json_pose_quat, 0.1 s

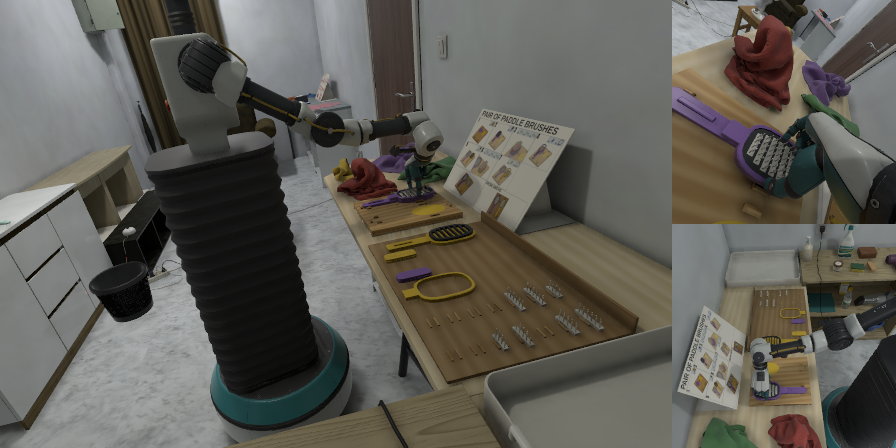R 581 -144 53, 1 0 -100, 19 98 1, 45, tips 17 5 124, 16 86 125, 6 43 74, -10 40 66, -21 39 60. Base. Camera -49 -1197 525, 27 86 -42, 92 -36 -14
{"arm": {"position": [0.581, -0.144, 0.053], "rotation": [0.005, 0.095, 0.995, 0.003], "gripper": 0.045, "thumb": [0.017, 0.005, 0.124], "index": [0.016, 0.086, 0.125], "middle": [0.006, 0.043, 0.074], "ring": [-0.010, 0.040, 0.066], "little": [-0.021, 0.039, 0.060]}, "base": [0.000, 0.000, 0.000]}

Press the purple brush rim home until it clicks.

{"arm": {"position": [0.578, -0.144, 0.051], "rotation": [0.001, 0.096, 0.995, 0.002], "gripper": 0.049, "thumb": [0.014, 0.003, 0.124], "index": [0.015, 0.093, 0.125]}}
